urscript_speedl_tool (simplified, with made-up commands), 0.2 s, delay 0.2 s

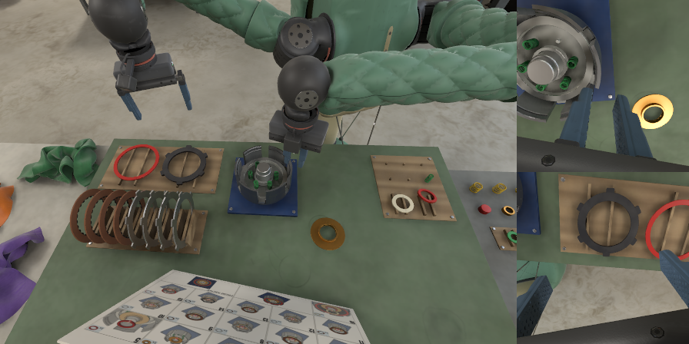R -246 398 467, 0 100 0, -97 0 -24, 110. L 62 477 364, 0 100 0, 92 0 -38, 23. Camera 629, -4 82 57, 100 5 0

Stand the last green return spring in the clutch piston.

right: speedl(in_tool([0.001, -0.001, 0.000, 0.00, 0.00, 0.00]), a=5)
right: rq_move(0)
left: speedl(in_tool([0.103, 0.211, 0.019, 0.00, 0.00, 0.00]), a=5)
left: rq_move(186)
